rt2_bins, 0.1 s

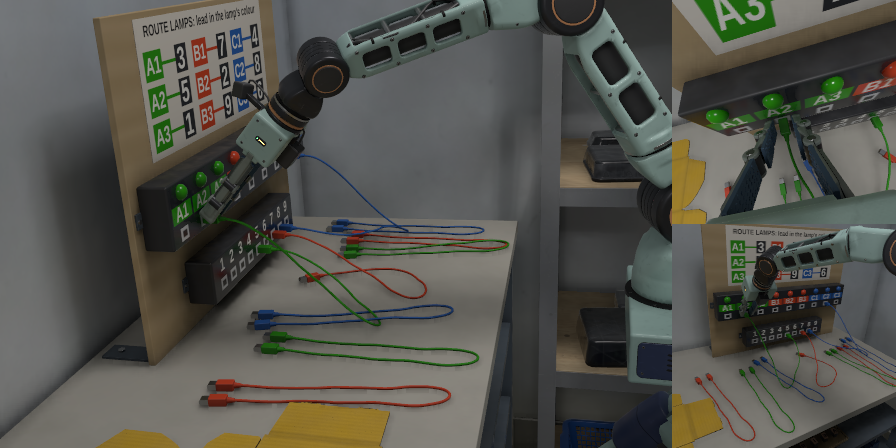R 714 200 221, 67 3 -74, 5 -100 0, 27. Base. Camera 145 1249 570, 32 -89 -32, -95 -31 -7

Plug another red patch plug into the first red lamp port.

0 121 126 135 128 128 130 205 128 128 128
